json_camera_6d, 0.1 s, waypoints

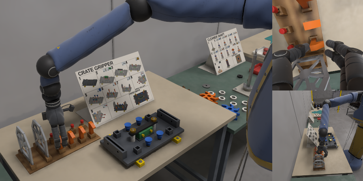R -338 216 1280, 0 87 48, 44 44 -78, 43, tips 0 -33 177, 15 32 178, -15 32 178. Base. Camera 919, 1 -86 -50
{"arm": {"position": [-0.338, 0.216, 1.280], "rotation": [0.897, -0.211, 0.389, 0.443, 0.436, -0.784], "gripper": 0.043, "thumb": [0.000, -0.033, 0.177], "index": [0.015, 0.032, 0.178], "middle": [-0.015, 0.032, 0.178]}, "base": [0.000, 0.000, 0.000]}

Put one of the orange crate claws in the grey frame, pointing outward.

{"arm": {"position": [-0.338, 0.216, 1.280], "rotation": [0.897, -0.206, 0.392, 0.442, 0.442, -0.780], "gripper": 0.033, "thumb": [0.000, -0.028, 0.176], "index": [0.015, 0.028, 0.177], "middle": [-0.015, 0.029, 0.177]}, "base": [0.000, 0.000, 0.000]}
